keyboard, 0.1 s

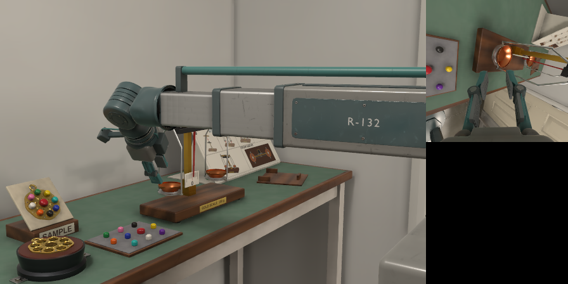R -125 252 1153, 19 71 68, 22 -70 68, 32. Base. Camera 385, 0 16 99, 100 0 0

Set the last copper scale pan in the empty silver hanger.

> d2 r8 s11 z34
